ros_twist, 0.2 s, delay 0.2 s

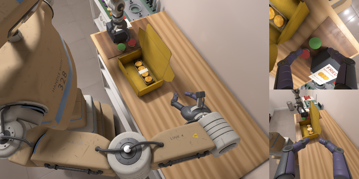R 526 -166 343, -1 82 -58, 100 0 -2, 25, tips 0 -21 146, 0 21 147. L 358 344 103, 8 -3 -100, -91 41 -9, 72, tips 0 48 146, 0 -41 146. Base. Camera 274 -405 936, 12 43 -90, 99 -15 6

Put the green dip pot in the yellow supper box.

right_twist: {linear: {x: 0.000, y: 0.000, z: 0.000}, angular: {x: 0.00, y: 0.00, z: 0.00}}
right_gripper: {position: 0.025}
right_thumb: {thumb_x: 0.000, thumb_y: 0.000, thumb_z: 0.000}
right_index: {index_x: 0.000, index_y: 0.000, index_z: 0.000}
left_twist: {linear: {x: 0.005, y: -0.003, z: -0.139}, angular: {x: 0.00, y: 0.00, z: 0.00}}
left_gripper: {position: 0.074}
left_thumb: {thumb_x: 0.000, thumb_y: 0.000, thumb_z: 0.000}
left_index: {index_x: 0.000, index_y: 0.000, index_z: 0.000}
cmd_vel: {linear: {x: 0.000, y: 0.000}, angular: {z: 0.00}}
